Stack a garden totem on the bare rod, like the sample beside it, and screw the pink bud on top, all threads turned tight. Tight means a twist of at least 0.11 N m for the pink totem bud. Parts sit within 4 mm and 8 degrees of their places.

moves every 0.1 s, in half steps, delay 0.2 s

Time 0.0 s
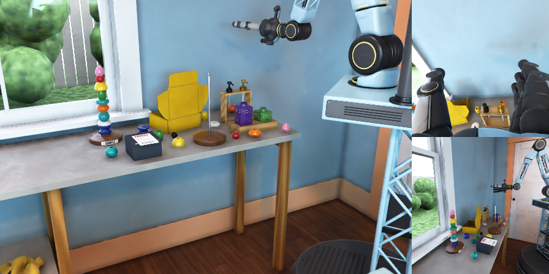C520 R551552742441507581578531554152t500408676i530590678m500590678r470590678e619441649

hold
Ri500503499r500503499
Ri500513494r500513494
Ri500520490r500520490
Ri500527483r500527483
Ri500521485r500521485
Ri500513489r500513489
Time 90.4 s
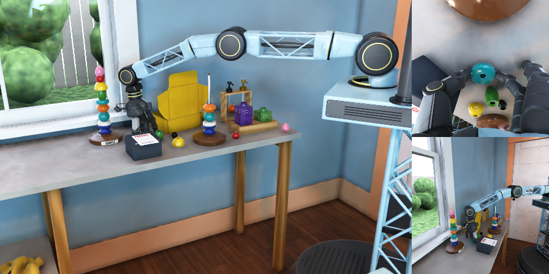C520 R430659685513599496518502598052t500467676i530595676m500542678r470595676e525554653

R481402455
R483396443
R492396437499502499500
R504394442499506499500
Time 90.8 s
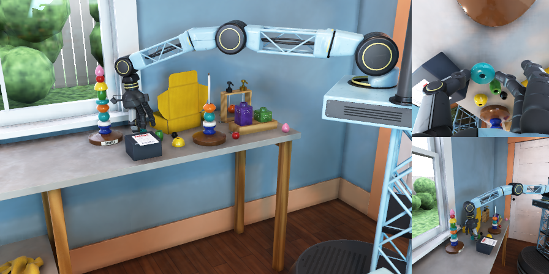C520 R426641676513599495518502598052t500467676i530595676m500542678r470595676e524543648

R515392446500508500500
R529396457500510500500
R541398468499512499500e537382488
R555404480499514499500e547382495
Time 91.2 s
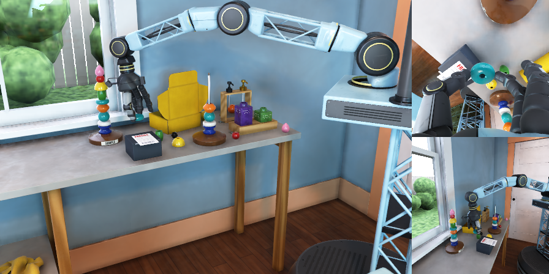C520 R427623667513599495522502597052t500467676i530595676m500542678r470595676e528520642

R564406490499514499500
R574408498499516499500
R582410507499516499500
R589418514499516499500
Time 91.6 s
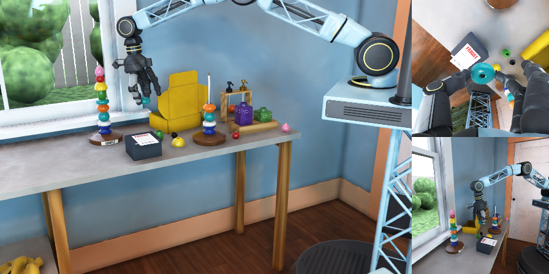C520 R439604663512599493532503595052t500467676i530595676m500542678r470595676e539496641

R594422520500518497500
R598428522500518497500
R601434522499518499500
R607442522499516499500
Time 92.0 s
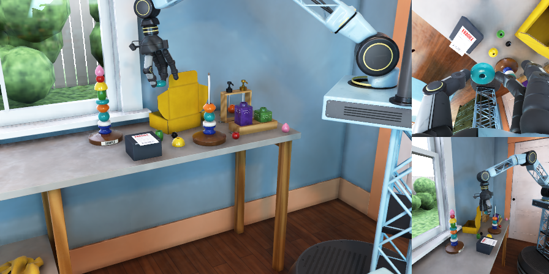C520 R457588665511599492543503590052t500467676i530595676m500542678r470595676e554475639

R611452527500516497500
R613468527500514497500
R616484530500514497500
R614502537499512499500
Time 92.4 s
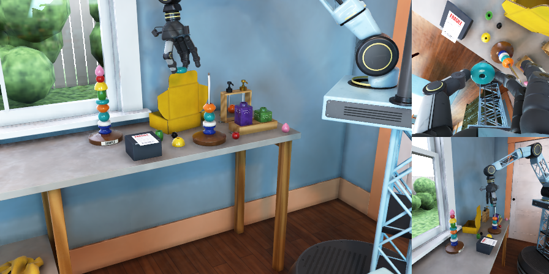C520 R478577669510599490553503585052t500467676i530595676m500542678r470595676e572459638

R608514542499512499500
R586520538
R561518531501504499500
R533512519501502499500
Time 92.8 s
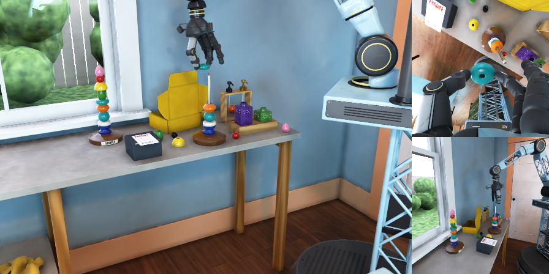C520 R500578676509599489560503580051t500467676i530595676m500542678r470595676e584451638

hold
hold
hold
hold
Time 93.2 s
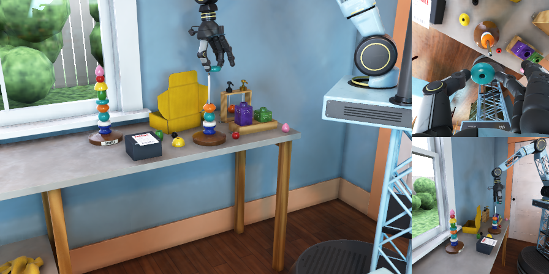C520 R506580679509599489561503579051t500467676i530595676m500542678r470595676e586450639

hold
hold
R492498515
R484498530
R478498541
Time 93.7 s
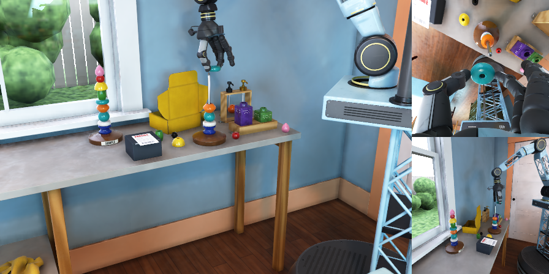C520 R506580680509599489561503579051t500467676i530595676m500542678r470595676e585451639

R477500540
R485504528
R492512515
R498510507
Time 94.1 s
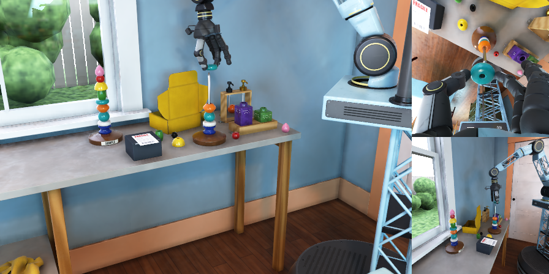C520 R502579687510599489561503579051t500467676i530595676m500542678r470595676e581454643

R500504503
R500508500
R501516499
R500524500
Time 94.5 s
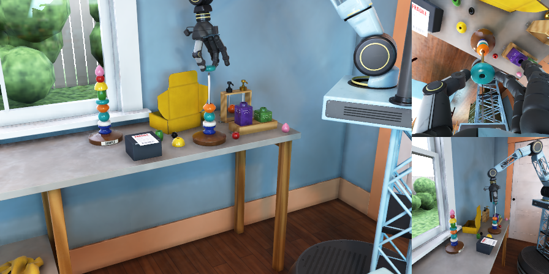C520 R501581688510599489561503579051t500467676i530595676m500542678r470595676e580455644

R500528500
R500534500
R500540500501500504500
R501540499508500512500
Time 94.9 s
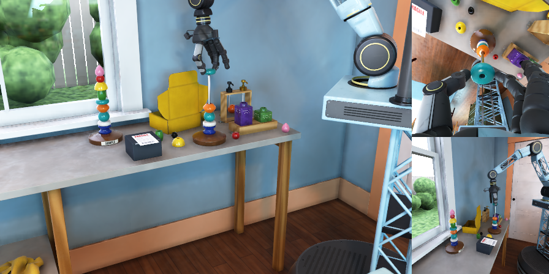C520 R501587688510599489561503579051t500467676i530595676m500542678r470595676e578457645

R506534497516502521500
R506528495523502528500
R506526495523502531500
R504526496524502532500
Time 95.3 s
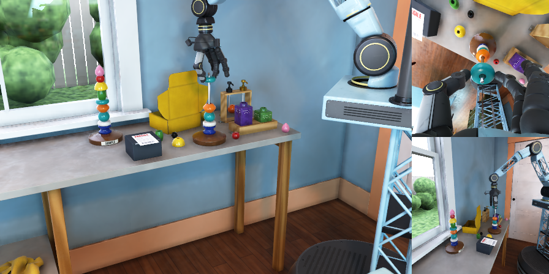C520 R502595688498600498561503579051t500467676i530595676m500542678r470595676e581454642

R504528499525502531500
R506528497525502531500t500518494m500475493
R506530495524500529500t500515496m500486497
R506530495523500531500
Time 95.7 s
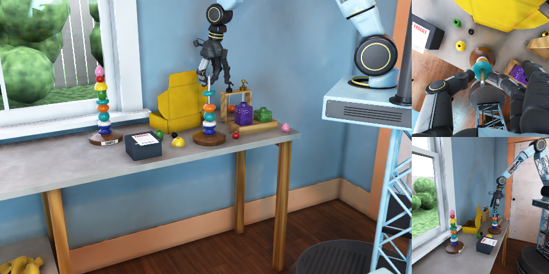C520 R502600688479597513561503579012t500481672i530595676m500517672r470595676e586450637

R503522494515500519500t500510498m500488497
R501512499507502507500t500509498m500485495
Rt500510498m500484495
hold
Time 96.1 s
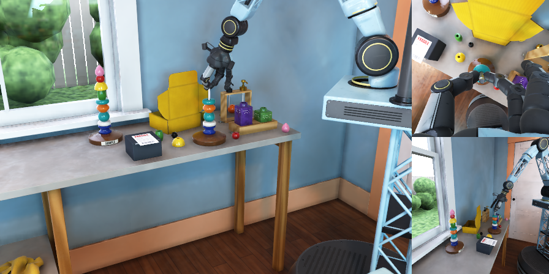C520 R502604687463590524561503579005t500488671i530595676m500516673r470595676e587449634

R500500500500500500500t500510497m500482494
Rt500511496m500481493
hold
Rt500513495m500480491
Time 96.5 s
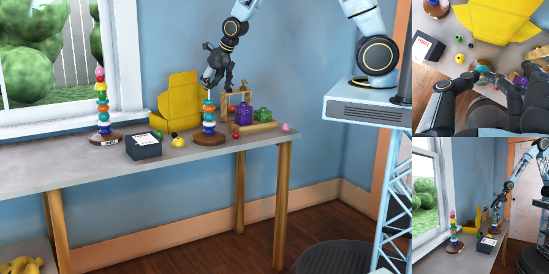C520 R503603687463589525561503579004t500488673i530595676m500516675r470595676e587449633

hold
Rt500511496m500482493
R499504501500500500500t500505498m500491497
R500504500501500501500t500499500m500499500
R500504500503500503500m500500499
R500504500503500503500t500499500m500501500
R501504499503500503500
